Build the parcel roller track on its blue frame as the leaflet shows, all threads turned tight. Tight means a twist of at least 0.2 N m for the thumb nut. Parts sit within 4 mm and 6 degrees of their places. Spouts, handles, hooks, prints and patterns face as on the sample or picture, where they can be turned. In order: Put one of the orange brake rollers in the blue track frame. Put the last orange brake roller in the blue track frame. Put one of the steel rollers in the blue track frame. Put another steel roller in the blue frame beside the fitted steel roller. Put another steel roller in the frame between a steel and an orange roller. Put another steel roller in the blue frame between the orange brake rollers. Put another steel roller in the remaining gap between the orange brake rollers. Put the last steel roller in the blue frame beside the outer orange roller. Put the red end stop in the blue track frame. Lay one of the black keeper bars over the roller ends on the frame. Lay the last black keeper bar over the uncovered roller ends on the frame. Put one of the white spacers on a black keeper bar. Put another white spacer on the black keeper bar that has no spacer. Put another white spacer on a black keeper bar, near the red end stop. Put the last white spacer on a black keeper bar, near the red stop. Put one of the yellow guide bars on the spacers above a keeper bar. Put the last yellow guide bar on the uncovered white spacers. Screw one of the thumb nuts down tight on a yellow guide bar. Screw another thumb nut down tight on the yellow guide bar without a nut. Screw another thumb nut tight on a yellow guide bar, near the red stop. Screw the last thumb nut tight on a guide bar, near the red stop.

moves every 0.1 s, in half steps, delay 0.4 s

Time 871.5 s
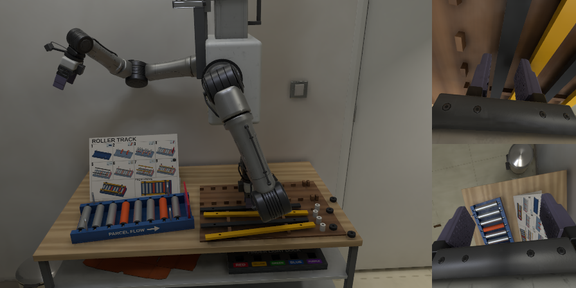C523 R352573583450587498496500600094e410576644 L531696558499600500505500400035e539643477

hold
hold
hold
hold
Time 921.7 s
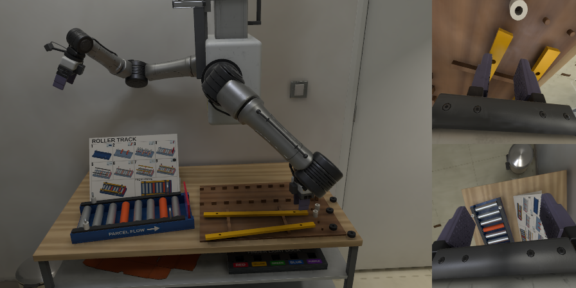C523 R352573583450587498496500600094e410576644 L582691544500600500523500403034e570616467

hold
hold
L500500500
hold
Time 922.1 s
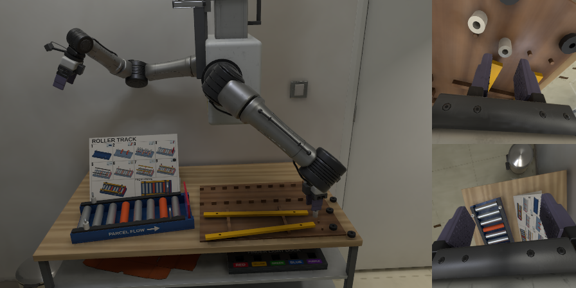C523 R352573583450587498496500600094e410576644 L592692545500600500523500403034e573615472

hold
L504510501
L509520502
L509526502
L507528502
L504526501
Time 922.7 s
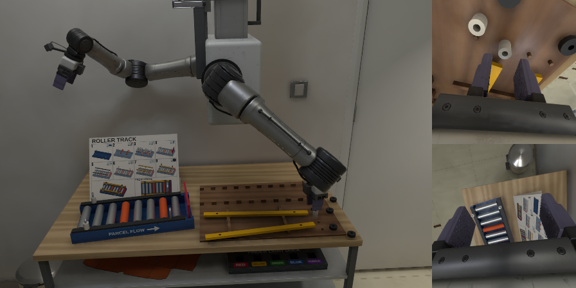C523 R352573583450587498496500600094e410576644 L593692545500600500523500403034e573615472

L500520500
L500510500
hold
hold
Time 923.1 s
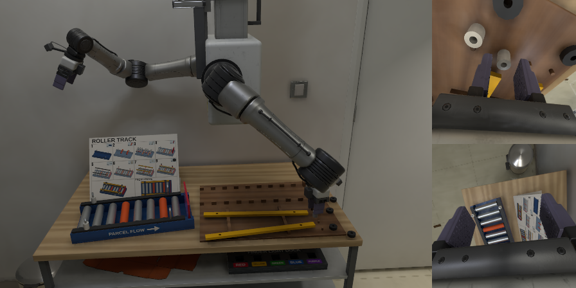C523 R352573583450587498496500600094e410576644 L594696545500600500523500403034e573617474

L500500500500500500482
hold
hold
hold
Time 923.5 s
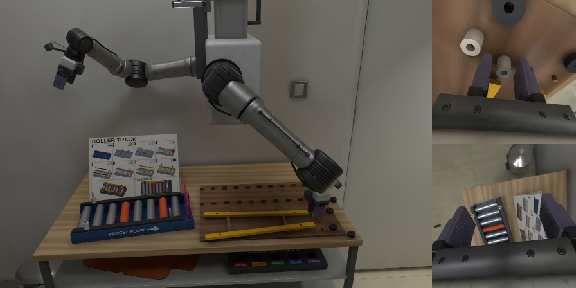C523 R352573583450587498496500600094e410576644 L595700546500600500523500403034e573618475

hold
hold
hold
hold
L500482500
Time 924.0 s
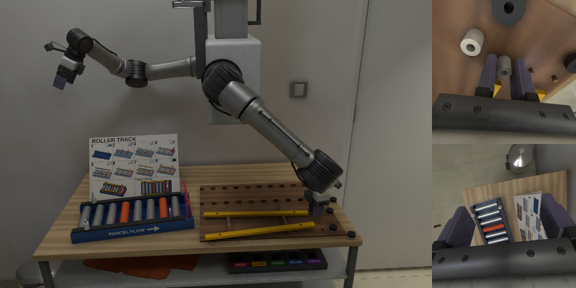C523 R352573583450587498496500600094e410576644 L595700546500600500523500403019e573618475

L500460500
L496442499
L486436502e499486477
L461448510e484508482
L432468516e478518488
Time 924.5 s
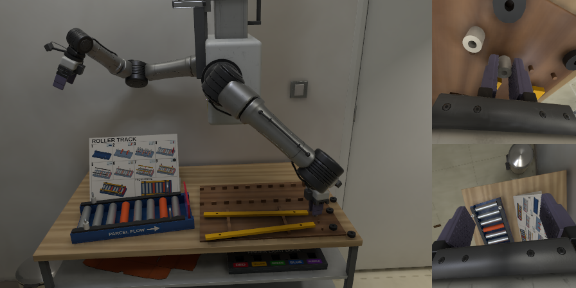C523 R352573583450587498496500600094e410576644 L595697546500600500523500403019e573617475

L408484519
L396490523
L392490524
L392488524
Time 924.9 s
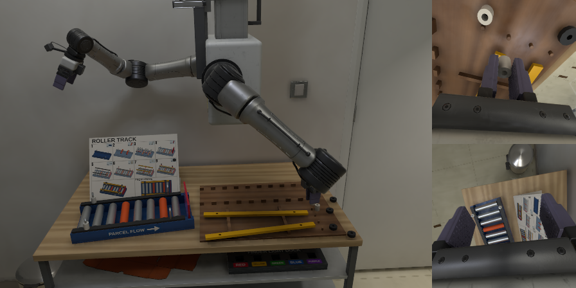C523 R352573583450587498496500600094e410576644 L589685547500600500523500403019e573615471

L392490522
L392490524
L392488524e481536533
L392488524e480536539
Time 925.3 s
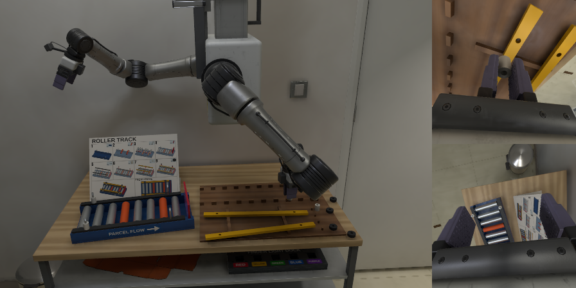C523 R352573583450587498496500600094e410576644 L567683552500600500523500403019e568620471

L394490521e471542542
L392490524e462546547
L390488524e457546550
L392488524e449546553
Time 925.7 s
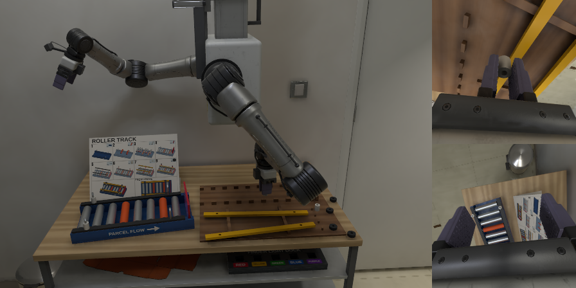C523 R352573583450587498496500600094e410576644 L543680556500600500523500403019e563628476

L394490521e443546554
L392490522e439544556
L392488524e434540559
L392488524e428536559
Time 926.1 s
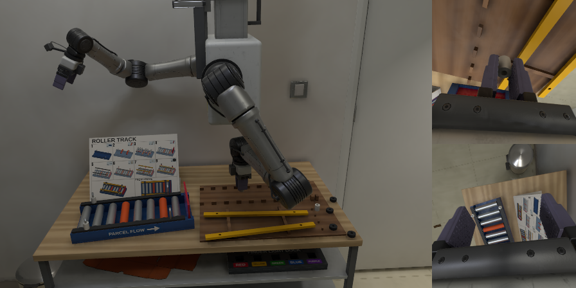C523 R352573583450587498496500600094e410576644 L520677562500600500523500403019e555637486

L394488523e425532556
L392488524e420526555
L392490524e418520554
L392492522e417516552
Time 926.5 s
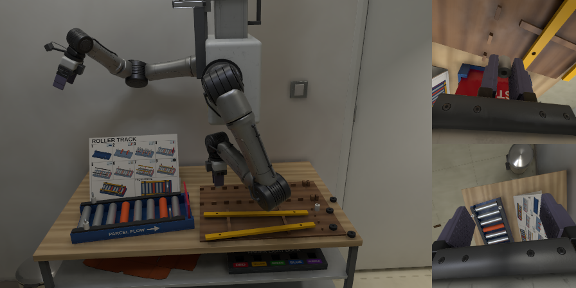C523 R352573583450587498496500600094e410576644 L496675566500600500523500403019e542647499

L394494521e427508557
L394496523e435502561
L404498522e438498552
L420498518e439496535
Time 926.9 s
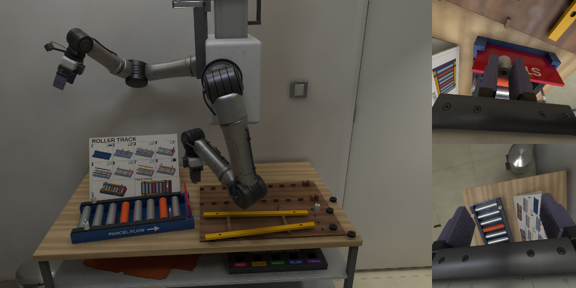C523 R352573583450587498496500600094e410576644 L473673572500600500523500403019e525653511

L447498510e458496519
L472500504
L490502503
hold
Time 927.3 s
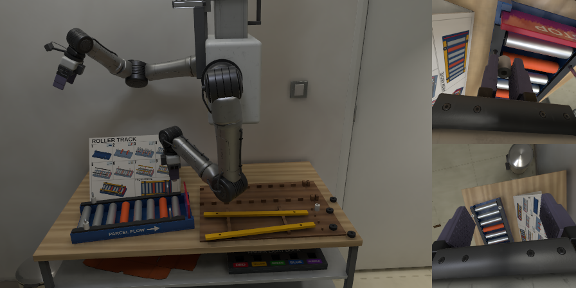C523 R352573583450587498496500600094e410576644 L451672576501600500523500403019e509654523

hold
hold
hold
hold
